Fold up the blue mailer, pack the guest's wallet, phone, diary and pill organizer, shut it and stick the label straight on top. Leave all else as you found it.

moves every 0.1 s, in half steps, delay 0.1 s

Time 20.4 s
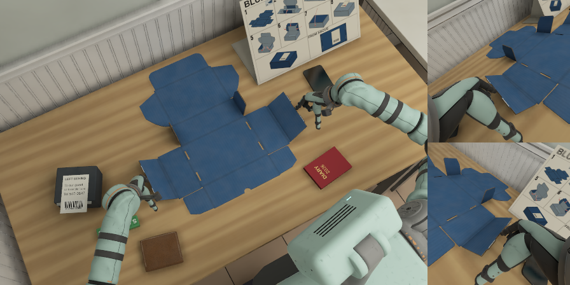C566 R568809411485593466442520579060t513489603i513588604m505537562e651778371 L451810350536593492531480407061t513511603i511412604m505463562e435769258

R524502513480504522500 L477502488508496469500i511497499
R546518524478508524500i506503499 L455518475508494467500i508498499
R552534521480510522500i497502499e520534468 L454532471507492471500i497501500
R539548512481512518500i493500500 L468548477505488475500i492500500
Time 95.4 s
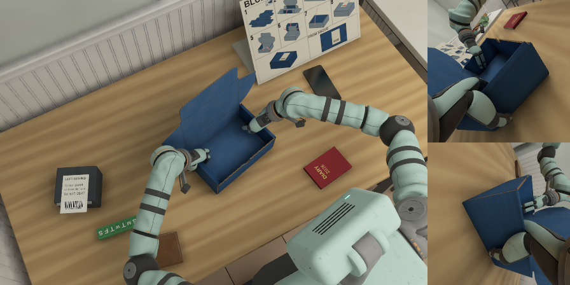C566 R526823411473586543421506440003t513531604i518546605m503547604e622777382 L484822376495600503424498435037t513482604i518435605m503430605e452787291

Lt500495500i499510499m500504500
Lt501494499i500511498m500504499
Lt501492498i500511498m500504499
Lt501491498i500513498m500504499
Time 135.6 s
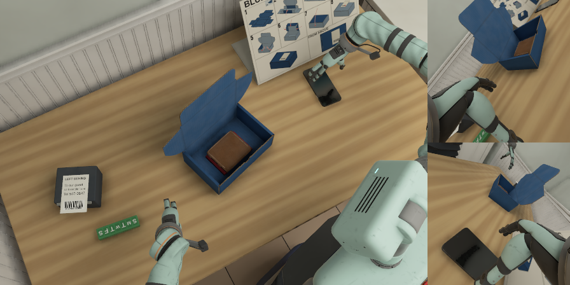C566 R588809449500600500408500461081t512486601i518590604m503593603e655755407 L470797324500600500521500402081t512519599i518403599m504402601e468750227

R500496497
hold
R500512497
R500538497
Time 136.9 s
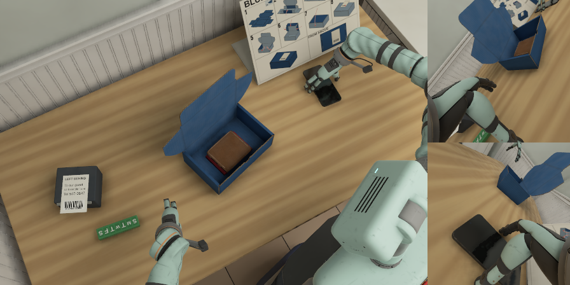C566 R588827449500600500408500461081t512486601i518590604m504593603e652763407 L470797324500600500521500402081t512519599i518403599m504402601e468750227

Ri500503498
R500498497t500505502i500494501m500495502
hold
Ri500494501
Rt500503501m500495501
Rt500502501i500500499m500495501
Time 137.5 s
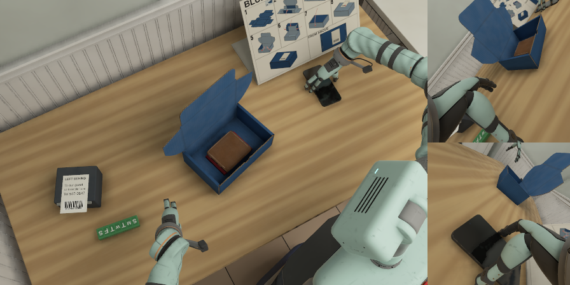C566 R587826449500600500408500461081t512490603i517583606m503591604e652763407 L470797323500600500521500402081t512519599i518403599m504402601e468751227

Ri500505499
Rt500506501
Rt500508501m500494501
hold
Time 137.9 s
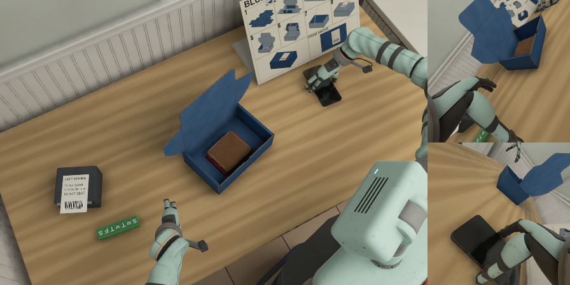C566 R587826449500600500408499461081t512493604i517583606m504589605e652763407 L470797323500600500521500402081t512519599i518403599m504402601e468751227

Rt500501500
Rt500498500m500494500
hold
Rm500494500
Rm500493501
Rm500493501
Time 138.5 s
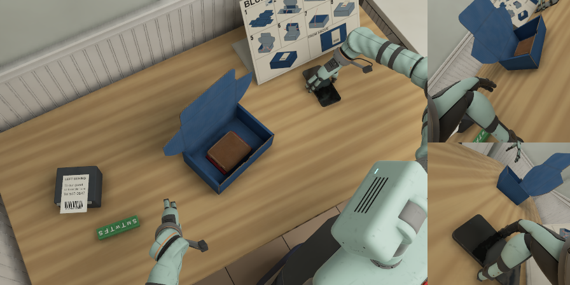C566 R587826449500600500408499461077t513496605i517585606m504584605e652763407 L470797323500600500521500402081t512519599i518403599m504402601e468751227

hold
Rm500494501
hold
Rm500494500
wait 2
Rt500506501i500498501m500498501
Rt500517502i500491502m500494501
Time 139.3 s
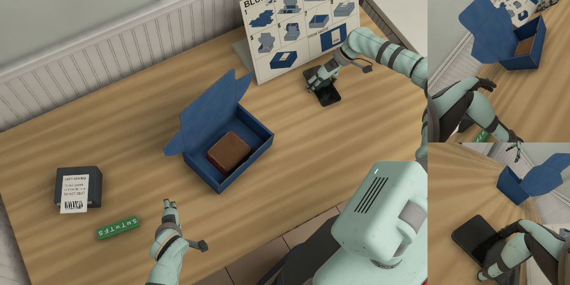C566 R587826449499600500408499461075t513495605i517585606m504581604e652763407 L470797323500600500521500402081t512519599i518403599m504402601e468751227

Rt501528501i500484503m500491501
Rt501527500i500484502m500488500
Rt501526499
R502496499
R503488497
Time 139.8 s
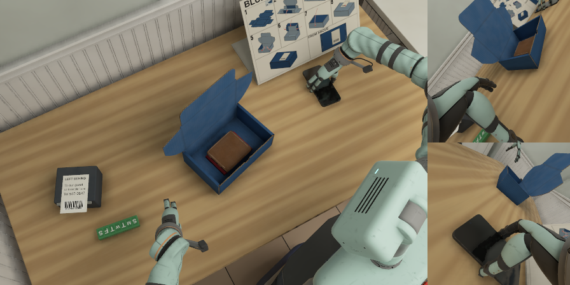C566 R587826449500600500408500461068t513500606i517581607m503581605e652763407 L470797323500600500521500402081t512519599i518403599m504402601e468751227

R502468499
R502446499
R502434496
R500432497
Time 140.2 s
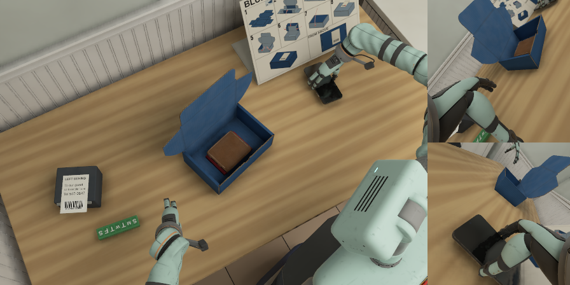C566 R588820449500600500408500461068t513500605i518581607m503580605e654760407 L470797324500600500521500402081t512519599i518403599m504402601e468750227

R500448497
hold
R500492500
hold
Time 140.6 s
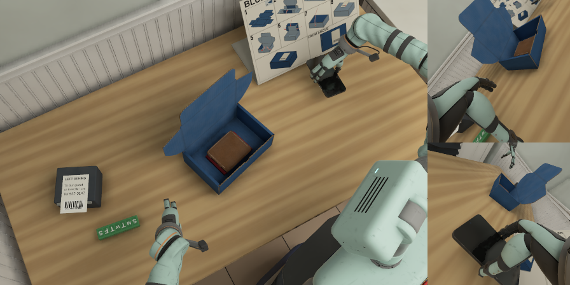C566 R588810449500600500408500461068t513500605i518581607m503580605e655755407 L470797323500600500521500402081t512519599i518403599m504402601e468750227

hold
R474468475500516500500e509476498
R446440454500530500500e518460493
R434438443501534502500e507460496
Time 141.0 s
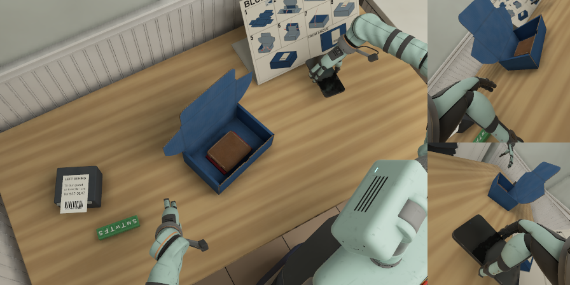C566 R585808448500600500406500466068t513500605i518581607m503580605e656753406 L470797324500600500521500402081t512519599i518403599m504402601e468751227

R428448440501534502500
R424468438498534501500
R420488437498534501500
R417494436500534503500
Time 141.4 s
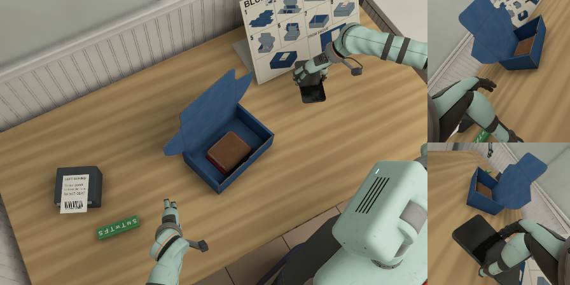C566 R569798435501600500400501492068t513500605i518581607m503580605e656746406 L470797323500600500521500402081t512519599i518403599m504402601e468750227

R418494434500534503500
R416494432501534502500 L502496499500502500500
R416494432501534502500
R418494434501534502500 L500498497
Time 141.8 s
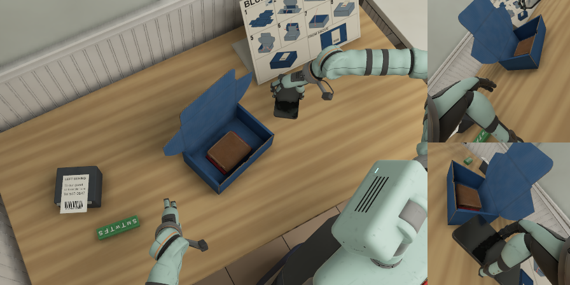C566 R551798421500600500402501518068t513500605i518581607m503580605e646746410 L470797324500600500520500402081t512519599i518403599m504402601e468751227

R418494434501534502500
R418496434498534501500
R419496435500534500500
R420498434501534502500
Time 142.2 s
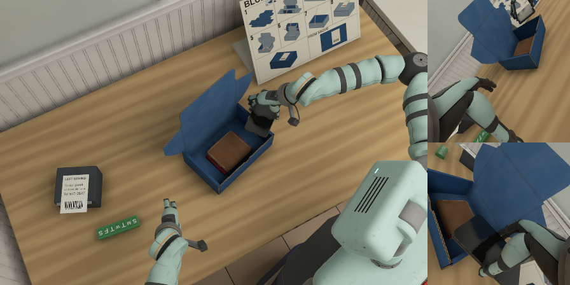C566 R532798407500600499410501543068t513500605i518581607m503580605e626749413 L470797324500600500520500402081t512519599i518403599m504402601e468751227

R420502434501532502500
R422512435501532502500
R430528442501530502500
R456558464501518502500
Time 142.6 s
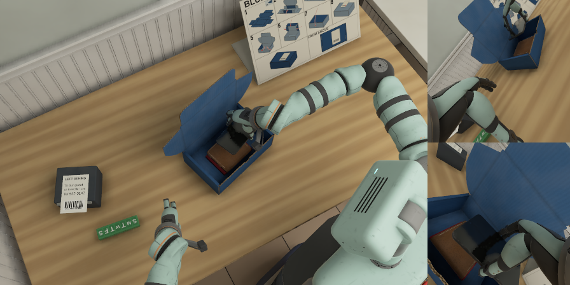C566 R514800393500600499424500565068t513500605i518581607m503580605e601750409 L470797323500600500520500402081t512519599i518403599m504402601e468750227

R484580485501508502500
R499568496e487540490
R504540499500500500500
R504516499
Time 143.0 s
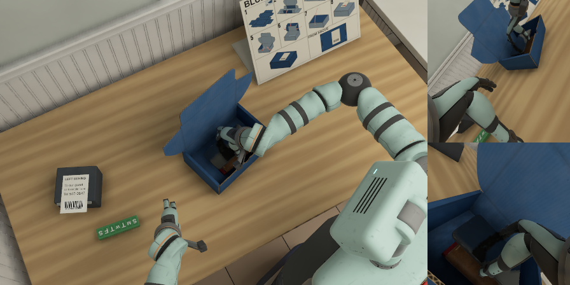C566 R507814388500600500430500572068t513500605i518581607m503580605e591759404 L470797323500600500520500402081t512519599i518403599m504402601e468751227

hold
hold
R503498500
Rt500519501i499490502m501491500
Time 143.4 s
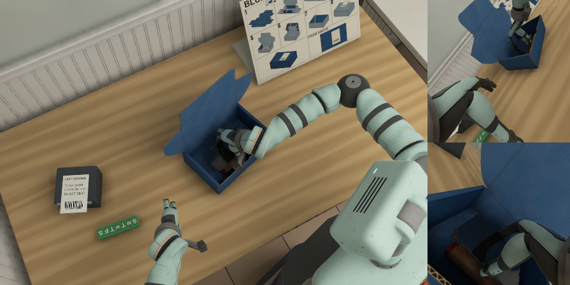C566 R507817388500600500430500572068t513500605i518581607m503580605e591760404 L470797323500600500520500402081t512519599i518403599m504402601e468750227

Rt500506501i500497501m500497500
Rt500499500i500501500m500501500
Rt500499500
Rt500499500i500502500m500502500
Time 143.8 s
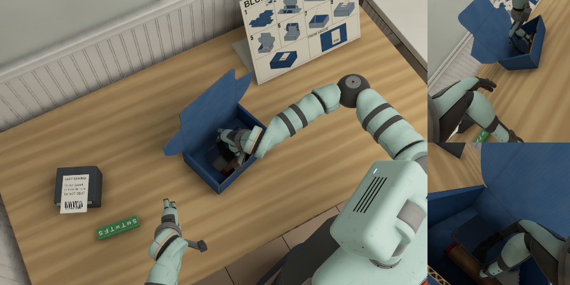C566 R507817388500600500430500572070t513499605i517581607m504581605e591760404 L470797324500600500520500402081t512519599i518403599m504402601e468751227

Rt500499500i500502499m500503500
Rt500496499i500505498m500506500
Rt500494499i500509497m500506500
Ri500511495
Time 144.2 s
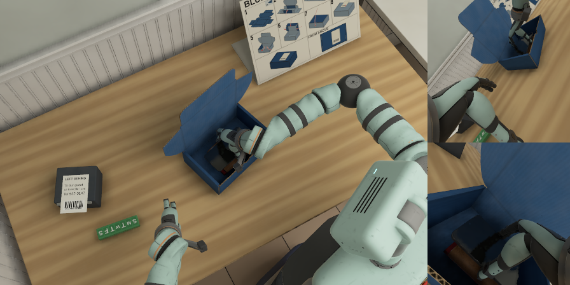C566 R507817388500600500430500572075t513496605i517582606m504585605e591760404 L470797323500600500520500402081t512519599i518403599m504402601e468751227

Rt500496499i500507497m500502500
Ri500501500
hold
hold
Rt500499500
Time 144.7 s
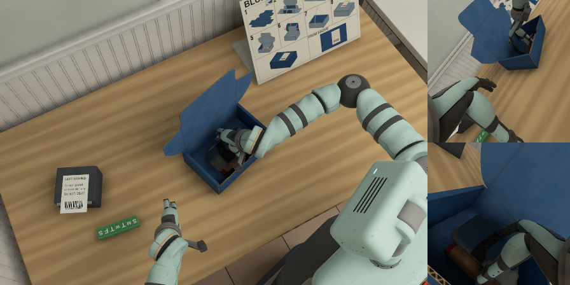C566 R507817388500600500430500572081t513491604i517589604m504589605e591760404 L470797323500600500520500402081t512519599i518403599m504402601e468751227

R503492500
R503464500
R503436500
R502422499
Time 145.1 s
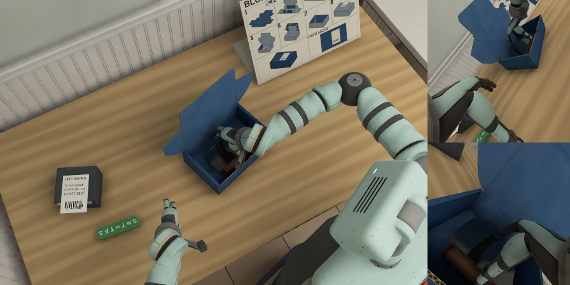C566 R507812388500600500430500572081t513490603i517589604m504589605e591758404 L470797324500600500520500402081t512519599i518403599m504402601e468751227

R503426497
R504454499
R503484500
hold
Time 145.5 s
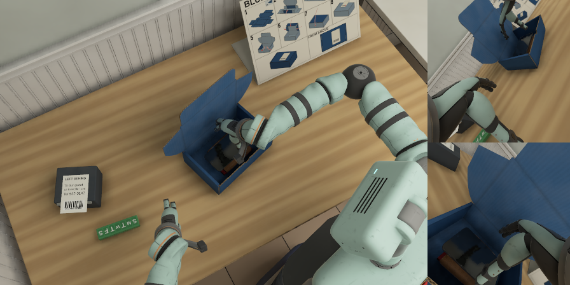C566 R508800388500600500430500572081t513490603i517589604m504589605e591750405 L470797323500600500520500402081t512519599i518403599m504402601e468751227

hold
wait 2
R504498502
hold
hold
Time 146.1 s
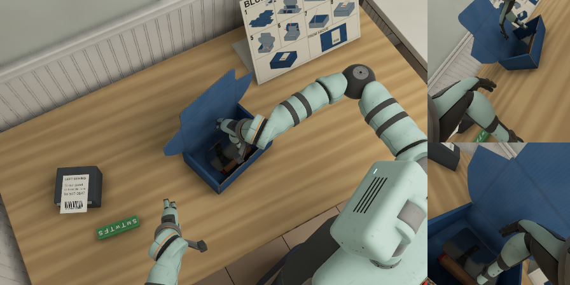C566 R508800388500600500430500572081t513490603i517589604m504589605e591750405 L470797323500600500520500402081t512519599i518403599m504402601e468751227

hold
R548490517500490500500 L469506503500496500500t500496502i500505503m500506503
R595484535500478500500 L433514507500492500500t500491505i500510506m500511505
R613486541500474500500 L424516509500492500500t500490504i500511505m500512504
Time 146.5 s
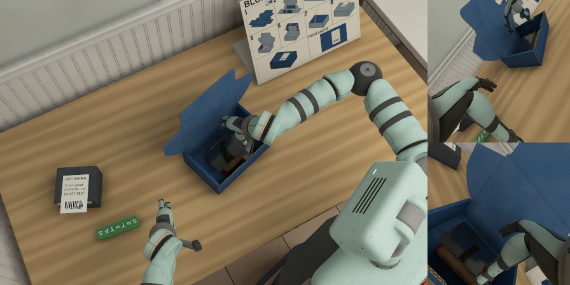C566 R514799391500600500426500568081t513490603i517589604m504589605e596750407 L464799324501600500522500402081t512517600i518405601m504405602e468751227

R613490541500476500500 L423518508500494503500t500491503i500512503m500511502
R610492540499476498500 L419518506500492503500t500489502i500510501m500511500
R609494539499474498500 L419518506501492502500t500491501i500509500m500512500
R609496539499474498500 L419518506501492502500t500495500i500507500m500505500
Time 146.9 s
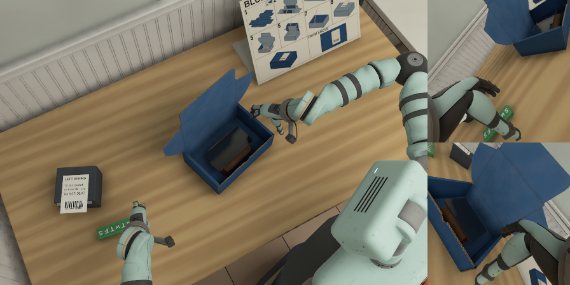C566 R539798400499600500415499552081t513490603i517589604m504589605e626748413 L446803326501600500527500404072t512504604i518419605m504419605e467757231

R609496539499476498500 L420518508500492503500t500499500i500506500m500505500
R610496540499476498500 L421518506500492503500t500495500
R602496537500476500500 L426516505500494503500
R563496522500486500500 L456510503500496503500
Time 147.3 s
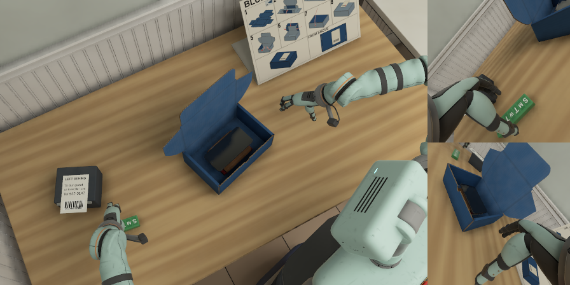C566 R559798408500600500407500538081t513490603i517589604m504589605e655741406 L430807328501600500532500405063t512501605i518426605m504425605e465763238

R522496508 L486500502i500502500m500501500
L497498500t501493500i500506500m500503500
Lt500498500i500500501m499500500
Li500498500
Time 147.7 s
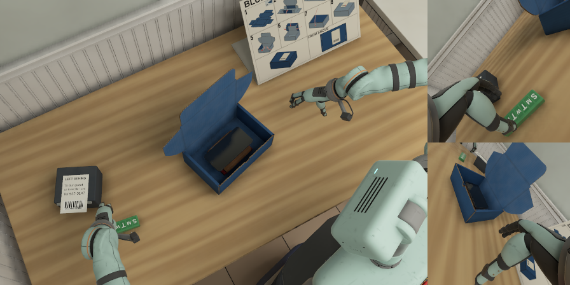C566 R567797411500600500405500532081t513490603i517589604m504589605e662737402 L424809328500600500534500406053t513494605i518430605m504428605e465765241

Lt500502500i500497500m500499500
L503494500
L503494500
hold
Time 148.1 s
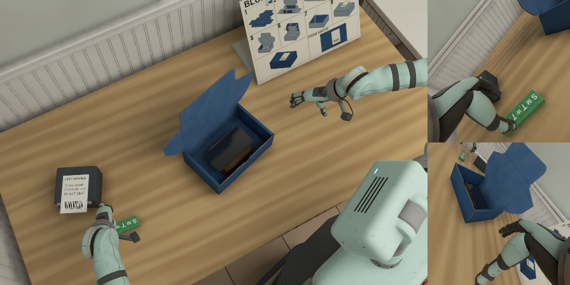C566 R567797411500600500405500532081t513490603i517589604m504589605e662737402 L425809329500600500534500406055t513494605i518427605m504427605e465765241

hold
L504522499
L506548498
L506556498
L506554500
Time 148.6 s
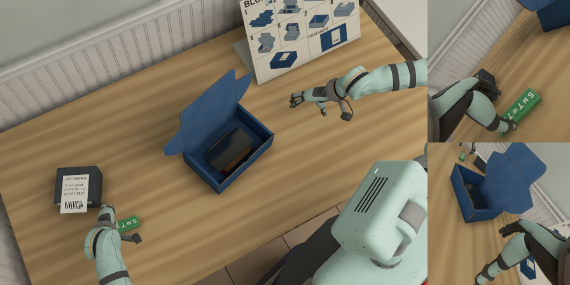C566 R567797411500600500405500532081t513490603i517589604m504589605e662737402 L425814328500600500534500406055t513495605i518427605m504427605e465767241

L504544499
L504530499
L502514499
hold
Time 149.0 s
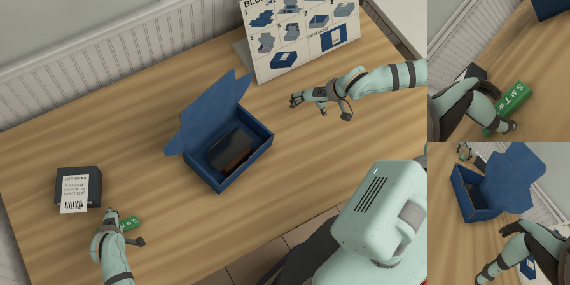C566 R567797411500600500405500532081t513490603i517589604m504589605e662737402 L426825329500600500534500406055t513495605i518427605m504427605e467772242

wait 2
Lt500495500i500506500m500505500
hold
Lm500505500
Lt500496500i500505500m500505500
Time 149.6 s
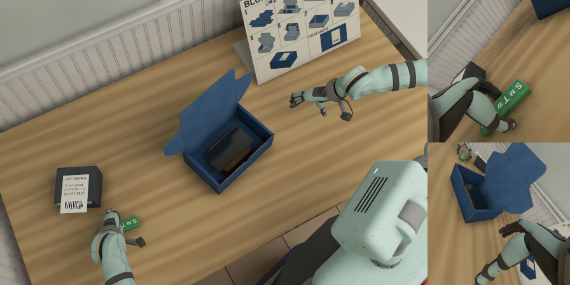C566 R567797411500600500405500532081t513490603i517589604m504589605e662737402 L426825329500600500534500406049t513492605i518431605m504430605e467773242

Lt500496500i500505500m500505500
Lt500496500i500505500m500505500
Lt500496500i500505500m500505500
Lt500496500i500505500m500505500
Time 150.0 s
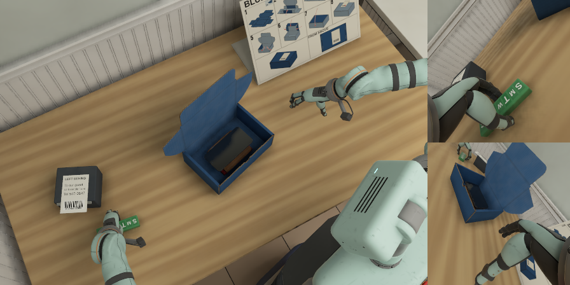C566 R567797411500600500405500532081t513490603i517589604m504589605e662737402 L426825329500600500534500406040t513488605i518436605m504435605e467773242

Lt500496500i500505500m500505500
Lt500496500i500505500m500505500
Lt500499500i500501500m499500500
Lt501489498i500506499m500502499
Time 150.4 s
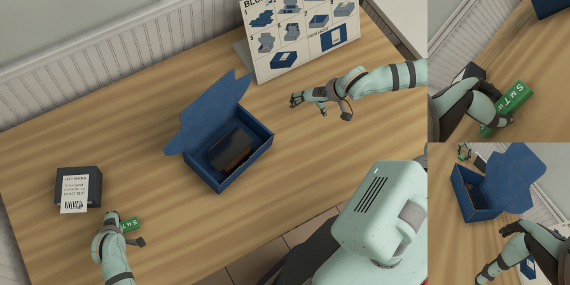C566 R567797411500600500405500532081t513490603i517589604m504589605e662737402 L426825329500600500534500406032t513485605i518441606m503441605e467773242

Lt501478495i499512497m500505498
Lt502472491i499517494m500509497
hold
Lt503473491i500519494m500511497
L502492499
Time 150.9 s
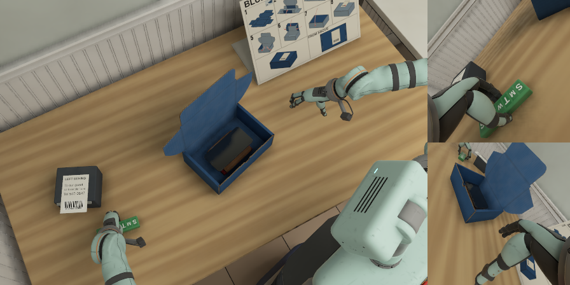C566 R567797411500600500405500532081t513490603i517589604m504589605e662737402 L426825329500600500534500406028t513482604i517441605m503441605e467773242

L502482499
L502466499t502473491
L503450497
L503438497
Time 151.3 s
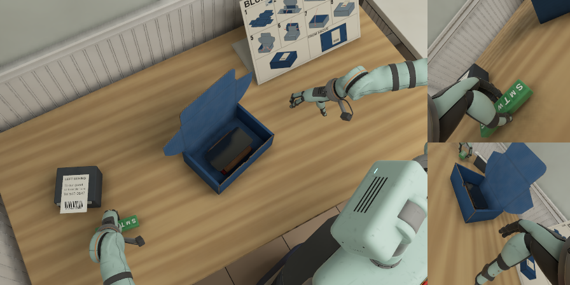C566 R567797411500600500405500532081t513490603i517589604m504589605e662737402 L425821329500600500534500406028t513482604i519442605m503441605e466771242

L502434499
L502450499
L502476499
hold
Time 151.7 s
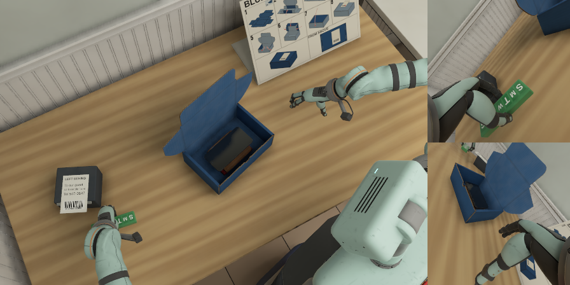C566 R567797411500600500405500532081t513490603i517589604m504589605e662737402 L426810328500600500534500406028t513482604i519442605m503441605e465765241

L502496499
hold
L507474502500492500500
L515436506500480500500
L537430513500476500500
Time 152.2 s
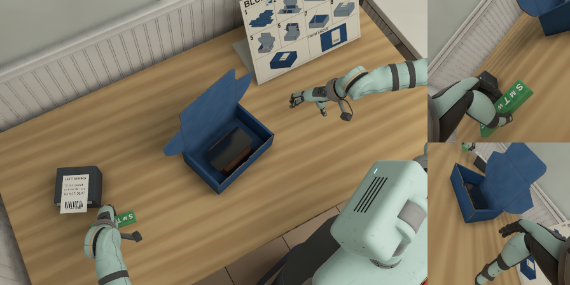C566 R567797411500600500405500532081t513490603i517589604m504589605e662737402 L426807329500600500536500407028t513482604i519442605m503441605e465763240

L570458524500482500500
L591484533500488500500
L596494536500490500500
L596498536502492499500
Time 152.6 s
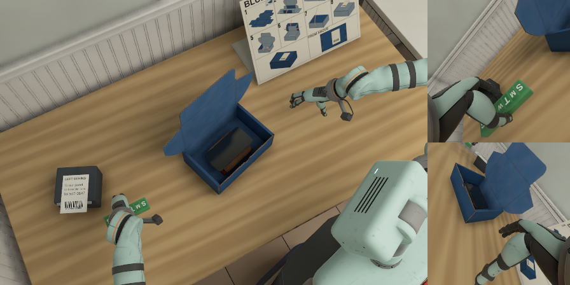C566 R568797411500600500405500532081t513490603i517589604m504589605e662737402 L440798334499600500549500413028t513482604i519442605m503441605e464758241

L596498536500492497500
L596496536499490498500
L596496536500490500500
L598496538502492499500
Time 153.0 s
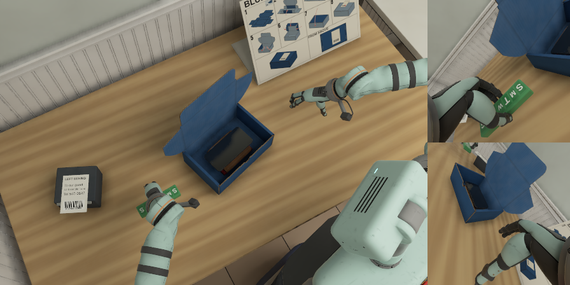C566 R567797411500600500405500532081t513490603i517589604m504589605e662737402 L461798342500600500555500417028t513482604i519442605m503441605e463760249

L596496536502492499500
L595496535500490500500
L595496538499490498500
L585498551499492498500
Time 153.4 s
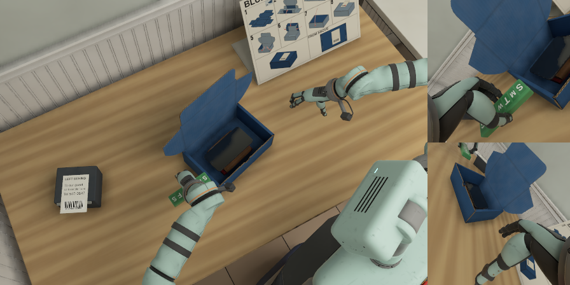C566 R567797411500600500405500532081t513490603i517589604m504589605e662737402 L482798351499600500561501421028t513482604i519442605m503441605e463762265

L568500568500492500500
L553502581502492499500
L544504589502494499500t504473491i498519494m501511496
L539504590502494499500
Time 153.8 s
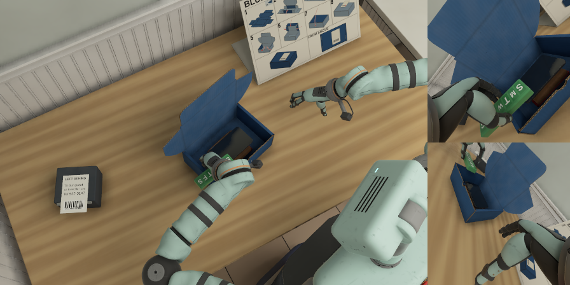C566 R568797411500600500405500532081t513490603i517589604m504589605e662737402 L498799366500600499566500425028t513482604i519442605m503441605e469762288

L537506590502494499500
L529526575503496500500
L519558547503498500500
L508566522
